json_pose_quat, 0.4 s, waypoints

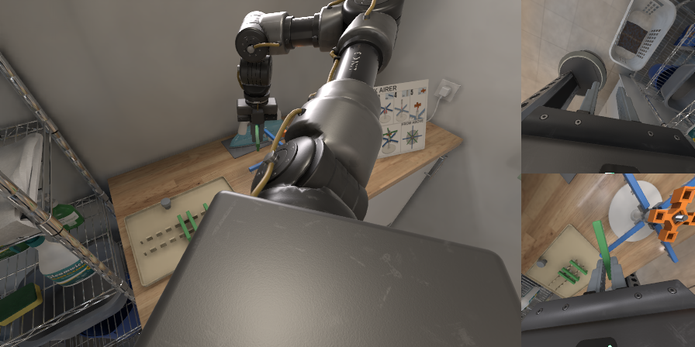R 247 -651 1168, 0 1 -100, -94 -35 0, 11. L 371 189 1024, 0 0 -100, 87 -50 0, 32. Head -74 46. Camera 72 -78 1624, 19 -67 -72, -96 -28 0
{"right": {"position": [0.247, -0.651, 1.168], "rotation": [0.003, -0.821, 0.571, 0.004], "gripper": 0.011}, "left": {"position": [0.371, 0.189, 1.024], "rotation": [0.001, -0.865, -0.501, 0.001], "gripper": 0.032}, "head": [-1.291, 0.801]}

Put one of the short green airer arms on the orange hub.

{"right": {"position": [0.183, -0.759, 1.206], "rotation": [0.001, -0.744, 0.668, 0.000], "gripper": 0.000}, "left": {"position": [0.372, 0.189, 1.024]}, "head": [-1.290, 0.801]}
